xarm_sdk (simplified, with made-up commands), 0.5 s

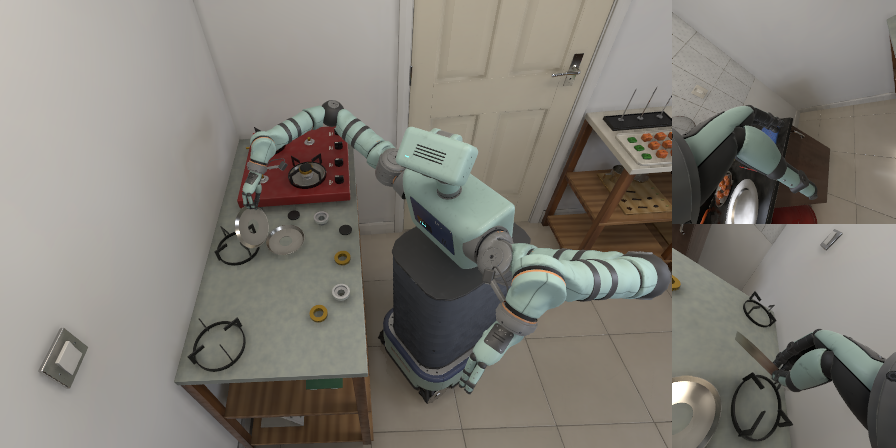R 547 -412 218, 11 6 -99, 88 45 13, 0, tips 12 36 103, 21 46 105, 6 47 105. L 400 426 385, 0 0 -100, -97 -25 0, 81, tips 13 10 103, 18 -89 104, 3 -90 105. Base. Camera 723 579 1118, -29 -62 -73, -85 51 -9
right.set_servo_cartesian([547.4, -411.9, 217.8, 172.7, -0.1, 117.0])
right.set_gripper_position(0)
right.move_thumb(12.3, 36.0, 103.1)
right.move_index(20.8, 46.3, 104.7)
right.move_middle(5.5, 47.1, 105.3)
left.set_servo_cartesian([399.6, 426.5, 385.0, -179.9, 0.1, -75.2])
left.set_gripper_position(850)
left.move_thumb(12.7, 10.3, 103.3)
left.move_index(17.8, -89.0, 104.3)
left.move_middle(3.5, -89.5, 105.2)
base.move(0.0, 0.0, 0.0)

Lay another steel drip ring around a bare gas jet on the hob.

right.set_servo_cartesian([505.0, -530.3, 222.7, 172.9, 0.1, 104.8])
right.move_thumb(14.2, 49.9, 97.4)
right.move_index(17.5, 36.9, 100.8)
right.move_middle(4.4, 35.4, 98.7)
left.set_servo_cartesian([399.6, 426.7, 384.9, -179.9, 0.1, -75.2])
base.move(0.1, 0.0, 0.0)
